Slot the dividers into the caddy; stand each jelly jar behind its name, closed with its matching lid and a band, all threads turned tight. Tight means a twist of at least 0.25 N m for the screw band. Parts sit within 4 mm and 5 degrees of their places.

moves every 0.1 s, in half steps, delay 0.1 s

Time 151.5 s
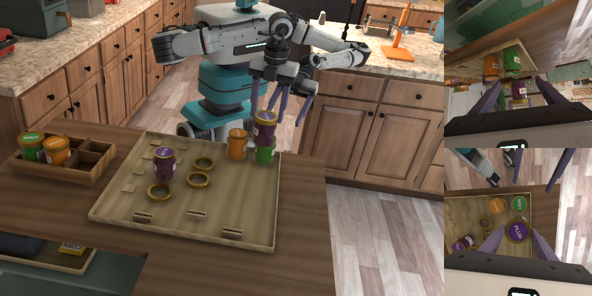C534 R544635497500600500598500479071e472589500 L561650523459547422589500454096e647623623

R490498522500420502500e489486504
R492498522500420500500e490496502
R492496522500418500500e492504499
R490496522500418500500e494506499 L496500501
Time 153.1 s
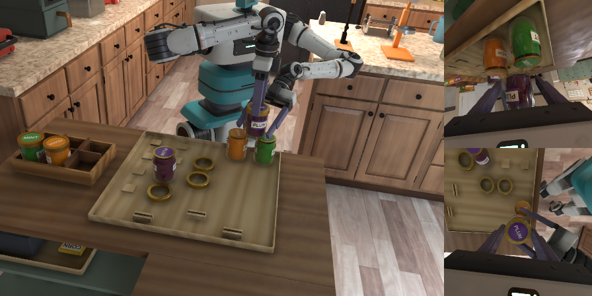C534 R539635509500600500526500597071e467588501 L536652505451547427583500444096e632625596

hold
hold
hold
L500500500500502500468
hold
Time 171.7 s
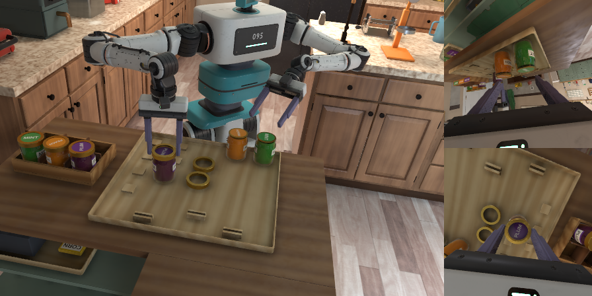C534 R471661480500600500402500518071e415604529 L548650522451547427583500444095e643623613

R502504500500610500500
R502504500500610500500
R502504500500610500500
R502504500500610500500e500506498
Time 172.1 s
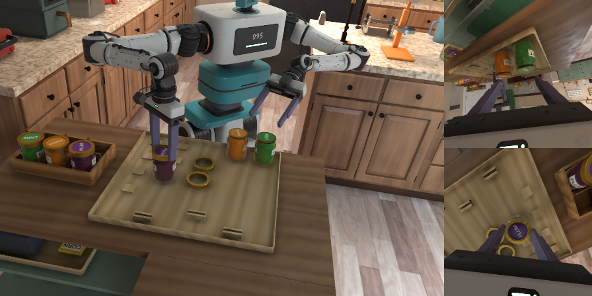C534 R471662480500600500448500585071e415604529 L548650522451547427583500444095e643623613

R502504500500608498500
R502504500500608498500
R504504497500610500500
R504504497500610500500
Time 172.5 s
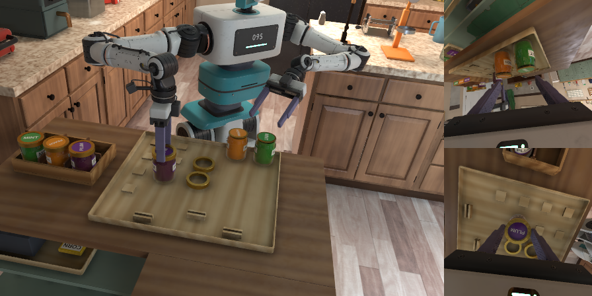C534 R471662480500600500528500596071e415605529 L548650522451547427583500444095e643623613

R502504498500610500500
R502504498500610498500
R502504498500610500500
R500504498500610500500
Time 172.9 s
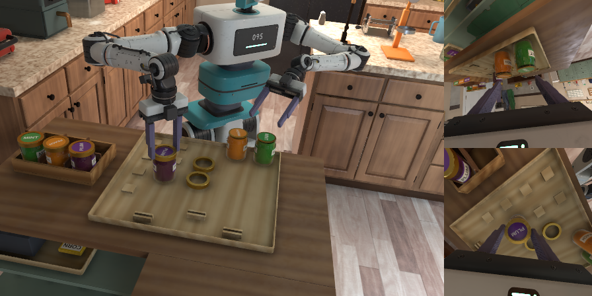C534 R471662480500600500590500543071e415605529 L548650522451547427583500444095e643623613

R500504500500608500500
R500504500500608500500
R500504500500610500500
R500504500500610500500
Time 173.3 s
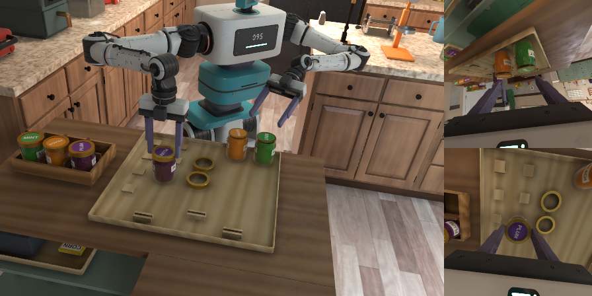C534 R471662480500600500592500462071e415604529 L548650522451547427583500444095e643623613

R500504500500610498500
R500504500500608498500
R500504500500604500500
R500504502502598500500
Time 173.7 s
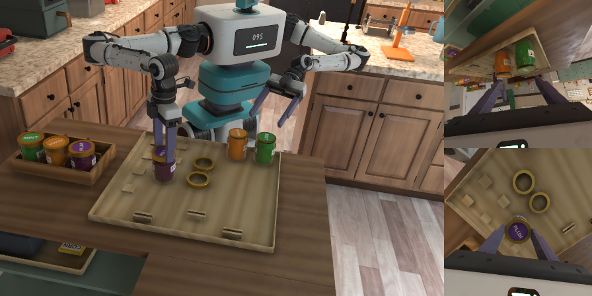C534 R471662480500600500534500406071e415604529 L548650522451547427583500444095e643623613

R500504502502574498500
R502504502500546498500
R502504502500522500500
hold
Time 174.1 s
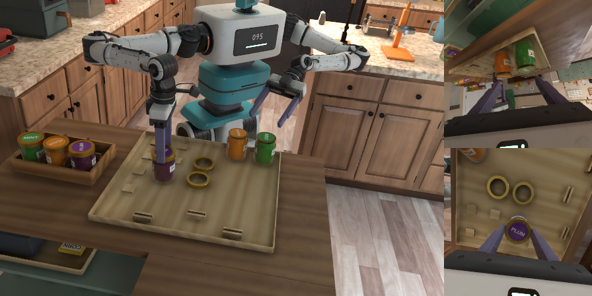C534 R471662480500600500486500401071e415604529 L548650522451547427583500444095e643623613

hold
R500482502
R502458502500498500500
R513436504498484498500
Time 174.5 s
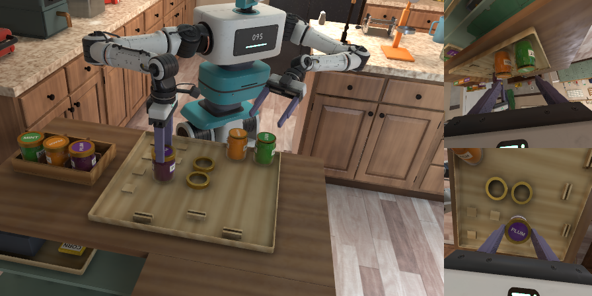C534 R471660480500600500485500401071e416604529 L548651522451547427583500444095e643623613

R527432513497464496500
R543446523497442496500
R556468529495424497500
R563478531495416497500
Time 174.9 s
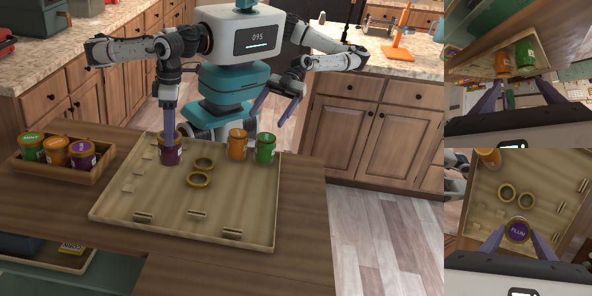C534 R478648484502600498520498402071e419607524 L548650522451547427583500444095e643623613

R563478531495416495500
R562478530493416495500
R560478530493416495500
R560480530493416495500
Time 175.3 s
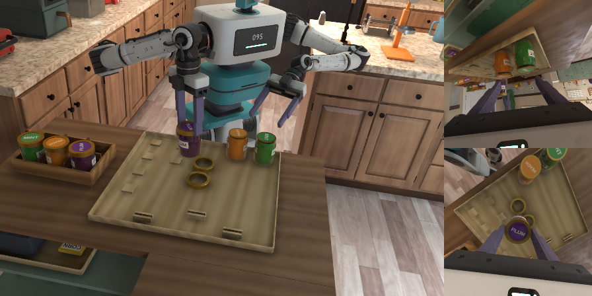C534 R492643490507600496576492435071e426610517 L548650522451547427583500444095e643623613

R560480530491414494500
R560480530491414494500e534500474
R560478528491416494500e534488476
R566478527492416499500e554482464
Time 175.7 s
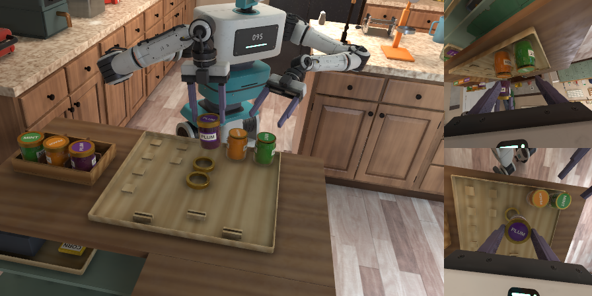C534 R506639497514599497599486496071e434610511 L548650522451547427583500444095e643623613

R572478528493416507500e574468458 Le500500500
R576476527494416511500e582454461
R576476527494416511500e580442469
R572476528494416509500e578436480
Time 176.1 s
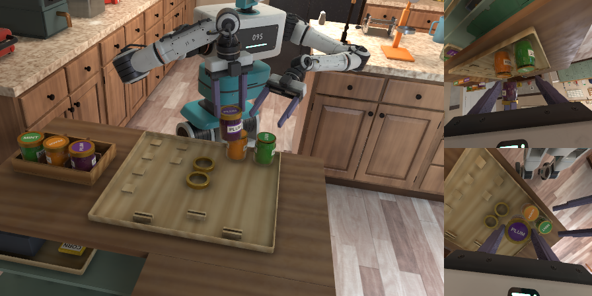C534 R522635503508600500581493558071e452601502 L548651522451547427583500444095e643623613

R572478526496418509500e573434489 L498500498
R561484524497430507500e562442497 L492502487
R546492518499446504500e543456502 L483502473
R524510510498468502500e519470505 L473504462
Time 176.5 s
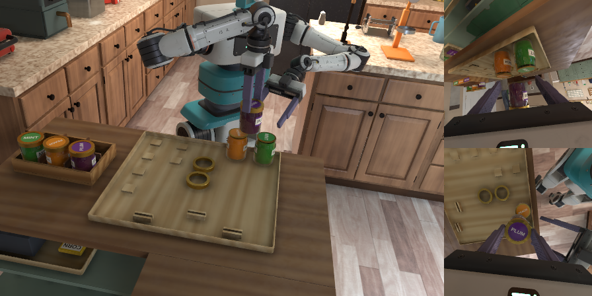C534 R537631508501600500536500593071e466588501 L546651519451547427583500444095e641624609

R509524504500488500500e501486504 L470504457
R502518502e494494503 L470504457
L472502458
L478502465
